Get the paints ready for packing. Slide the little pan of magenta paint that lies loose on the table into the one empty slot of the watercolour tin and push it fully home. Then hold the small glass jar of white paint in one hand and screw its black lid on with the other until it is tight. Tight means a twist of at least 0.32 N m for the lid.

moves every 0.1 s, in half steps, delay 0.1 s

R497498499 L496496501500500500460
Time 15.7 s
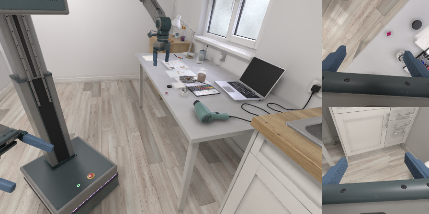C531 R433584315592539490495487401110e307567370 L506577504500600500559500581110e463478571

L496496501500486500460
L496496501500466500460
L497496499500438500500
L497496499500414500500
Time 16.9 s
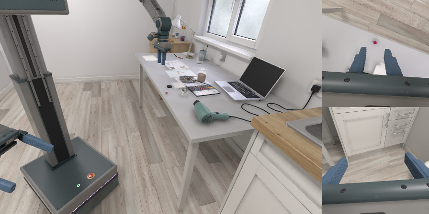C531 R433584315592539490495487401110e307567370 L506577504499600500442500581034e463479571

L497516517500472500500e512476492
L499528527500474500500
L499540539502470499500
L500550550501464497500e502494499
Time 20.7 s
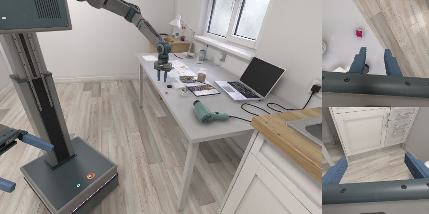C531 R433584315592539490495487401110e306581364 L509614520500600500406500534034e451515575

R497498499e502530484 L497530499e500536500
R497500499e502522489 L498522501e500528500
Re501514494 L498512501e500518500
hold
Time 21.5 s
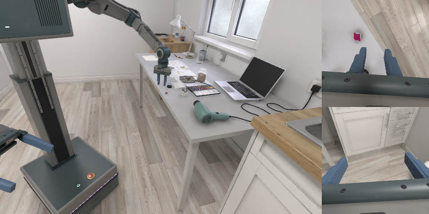C531 R433584315592539490495487401110e306587360 L509620520500600500406500534034e451521575

L505502497500502500500
L512510490
L524522482500504500500
L535532472
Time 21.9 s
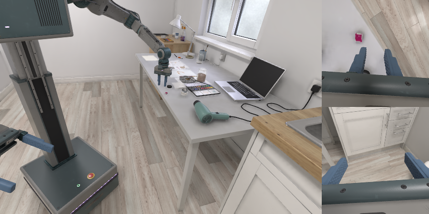C531 R433584315592539490495487401110e306587360 L510621519500600500406500535034e450525574

L538538467499506498500
L536540467
L526536474500504500500
L515530483500504500500
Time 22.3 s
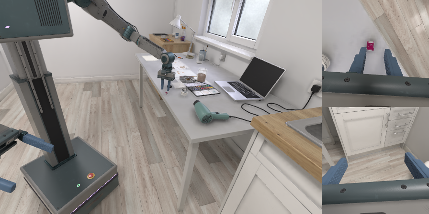C531 R433584315592539490495487401110e306587361 L516627515500600500407500537034e446544566

L506522491
L501514497
hold
L498502501
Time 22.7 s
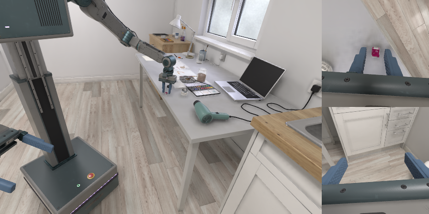C531 R433584315592539490495487401110e306587360 L518631513500600500408500539034e445552561

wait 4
L496498501500500500478
hold
hold
hold
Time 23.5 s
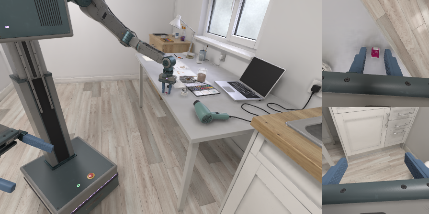C531 R433584315592539490495487401110e306587361 L518632513500600500408500539034e444553561

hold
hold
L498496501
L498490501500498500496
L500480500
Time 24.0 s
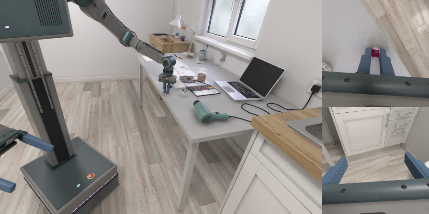C531 R433584315592539490495487401110e306587361 L518631513500600500408500539015e444553561

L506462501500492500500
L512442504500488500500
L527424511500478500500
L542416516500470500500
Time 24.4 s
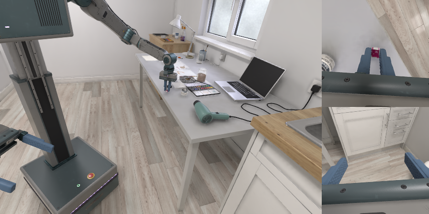C531 R433584315592539490495487401110e306587361 L519626514500600500406500535015e446549563

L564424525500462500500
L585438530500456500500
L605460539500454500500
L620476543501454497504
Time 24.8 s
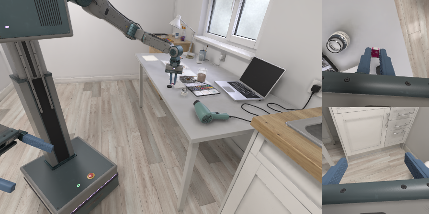C531 R433584315592539490495487401110e306587361 L530615518499600500401500515016e453541564

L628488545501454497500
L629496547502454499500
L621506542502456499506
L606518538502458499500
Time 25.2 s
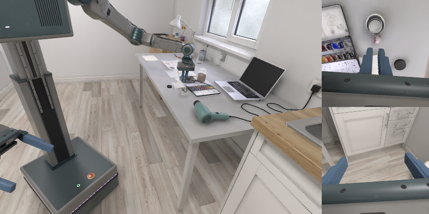C531 R433584315592539490495487401110e306587361 L550613526500600499401500489010e462547552

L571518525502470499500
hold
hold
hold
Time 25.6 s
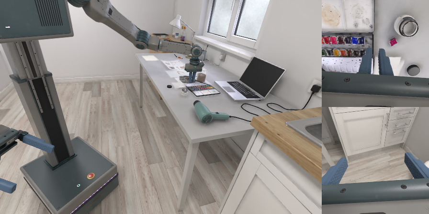C531 R433584315592539490495487401110e305587360 L562616530499600499404499473012e472550538

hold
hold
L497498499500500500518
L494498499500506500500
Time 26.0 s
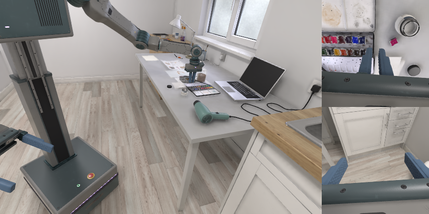C531 R433584315592539490495487401110e305587361 L562616530500600500404500473012e472550537

L492498498500512500500
L483498497500522500500
L478500495500532500500
L474502493500540500500
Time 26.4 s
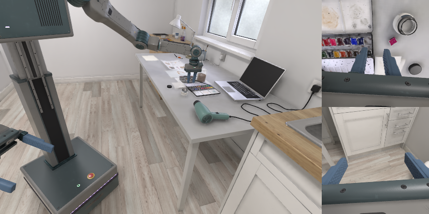C531 R433584315592539490495487401110e305587361 L561616530500600500402500480030e471550538

L472504494500544500500
L471504493500546500500
L471504493500548500500
L471504493500548500500
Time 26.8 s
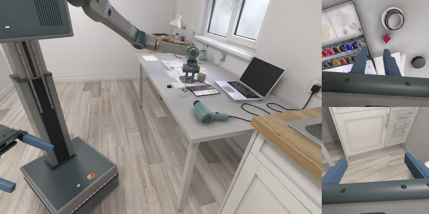C531 R433584315592539490495487401110e305587361 L557617529500600500400500504030e468551542

L471504493500548500500
L472506494500548500500
L478508495500548500500
L483512497499548498500
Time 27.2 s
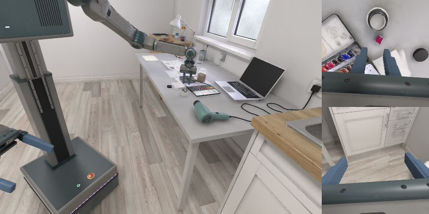C531 R433584315592539490495487401110e305587361 L553618528500600500405500530030e465551545

L489518498500546500500
L492524498500544500500
L495530496500540500500
L495538496500530500500
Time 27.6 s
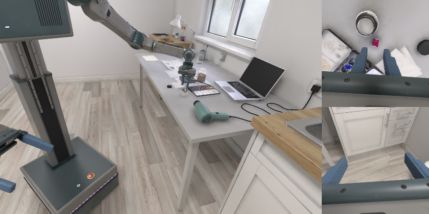C531 R433584315592539490495487401110e305587361 L551622527500600500415500553030e463553545

L495542496500520500500
L496540498
L496534498
L496526498
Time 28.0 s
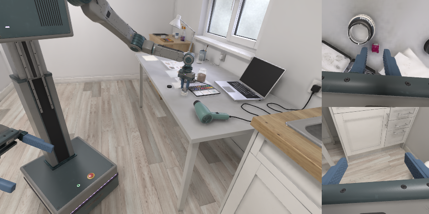C531 R433584315592539490495487401110e306587360 L551629527500600500422500563030e463556542

L496516498
hold
hold
hold
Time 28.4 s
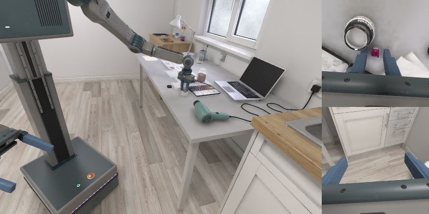C531 R433584315592539490495487401110e306587361 L551632526500600500422500563030e463557540

hold
L497496499500500500482
hold
hold
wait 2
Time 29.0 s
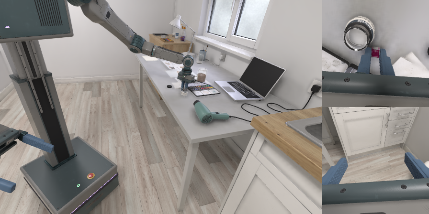C531 R433584315592539490495487401110e305587361 L550632526500600500422500563015e463557540

hold
L497494499499500498496
L497490499499498498500
L498484501500494500500
L500476500500486500500
L503472501500476500500
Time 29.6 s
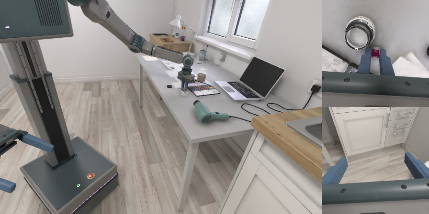C531 R433584315592539490495487401110e306587361 L550631526500600500421500561015e463557541

L506468501500466500500
L508468502500458500500
L512466504500454500500
L515468505500452500500
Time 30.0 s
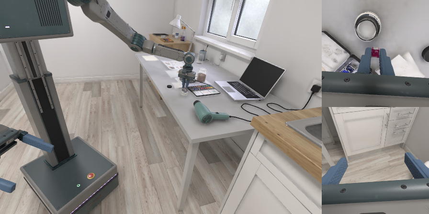C531 R433584315592539490495487401110e306587361 L552626527500600500411500546015e464555542

L516472506500452500500
L520478506502450499500
L523484506502450499500
L526488507502450499500
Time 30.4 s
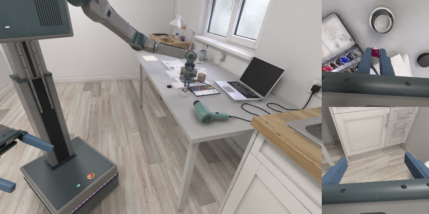C531 R433584315592539490495487401110e306587361 L555623528500600500402500520015e466554541

L526494507500452500500
L529496507500452500500
L530498506500452500500
L530500506499454498500
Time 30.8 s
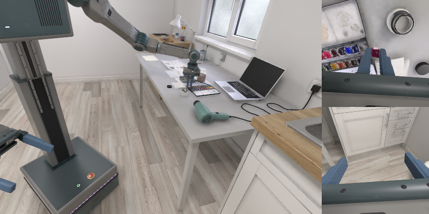C531 R433584315592539490495487401110e305587361 L560622529500600500400500493015e470553537

L529500507502458499500
L524498508502466499500
L518498505502476499500
L511496502500486500500
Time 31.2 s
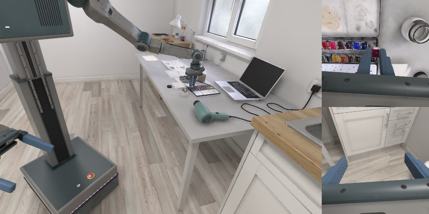C531 R433584315592539490495487401110e305587361 L565623530500600500404500471015e475551531

L506496501500492500500
hold
hold
hold
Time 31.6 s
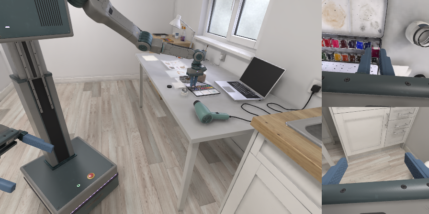C531 R433584315592539490495487401110e305587361 L566623530500600500406500466015e477550529

L497502499
L496508501
L496518501499500498500
L497522502
L497522502
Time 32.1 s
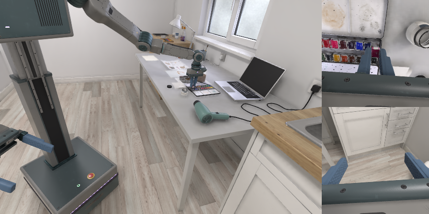C531 R433584315592539490495487401110e305587361 L566624530500600500406500466015e477551528

L498518501
L497516499
L497512499
L497508499
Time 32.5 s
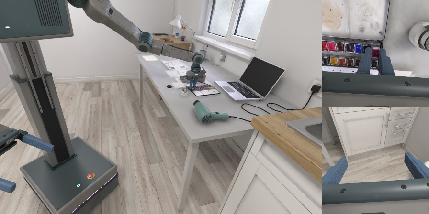C531 R433584315592539490495487401110e305587361 L566628531500600500406500466015e478551526

L497504499
hold
hold
hold
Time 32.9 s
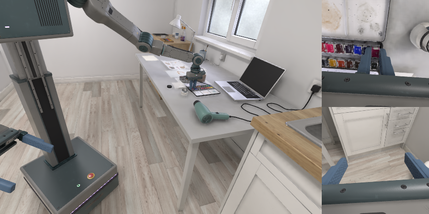C531 R433584315592539490495487401110e305587361 L566629531500600500406500466015e478551525

L497498499
L497494499500500500510
L497494499500500500507
hold
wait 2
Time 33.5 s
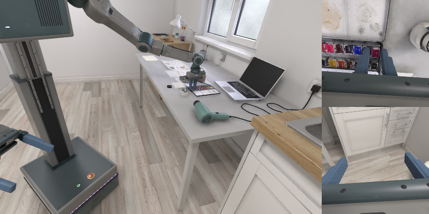C531 R433584315592539490495487401110e305587361 L566629531500600500406500466025e478551526

L497492499
L497488499
L497484499
L497484499
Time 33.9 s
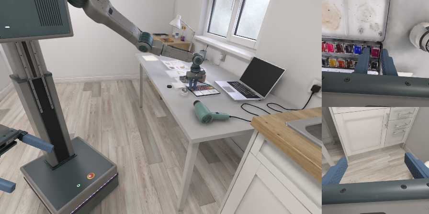C531 R433584315592539490495487401110e305587360 L566629531500600500406500466022e478551526

hold
L497492499
hold
L498494501502500499478
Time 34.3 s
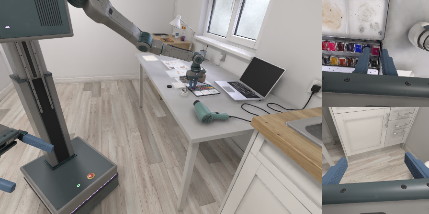C531 R433584315592539490495487401110e305587361 L566627531500600500406500466022e477551527

hold
hold
hold
hold
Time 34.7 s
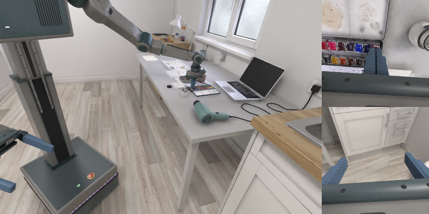C531 R433584315592539490495487401110e305587361 L566627531500600500406501466000e477551527

hold
L497498499
L497500499
L497504499
L497510499
L496516498
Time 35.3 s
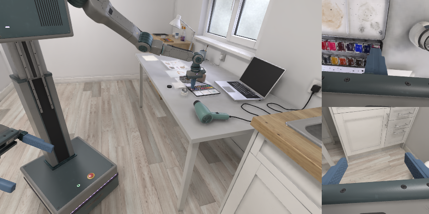C531 R433584315592539490495487401110e305587361 L566628531501600500406501466000e477551527

L496520498
L496524498
L497526499
L497530499
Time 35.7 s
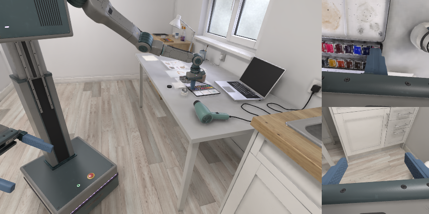C531 R433584315592539490495487401110e305587361 L566630531501600500406501466000e478551525

L497534499498500501500
L497536499
L497538499
hold
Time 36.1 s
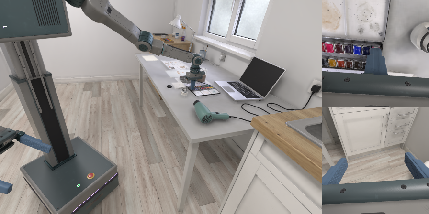C531 R432584314592538490495488401110e306587361 L566630531501600500406501466000e480550523

hold
hold
L497530499
L499522498497498499500
L499508498491496497500
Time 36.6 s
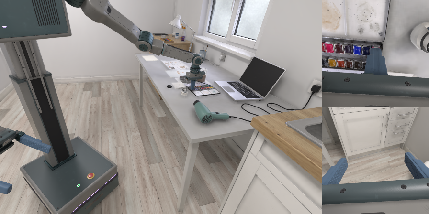C531 R432584314592538490495488401110e306587361 L566630531501600500406501466000e480550523

L499492496486494493540
L498472494477492487540
L496452491468490480540
L491432489463488476540
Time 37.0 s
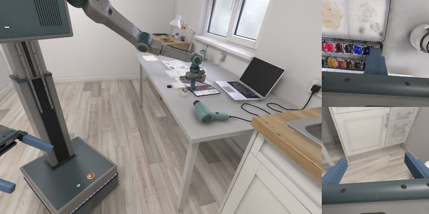C531 R433584315592539490495487401110e306587360 L566629530504600494407502464002e476552529

L481424486459488474535
L472428483457488475500
L462436479454488478500
L450448475452488479500
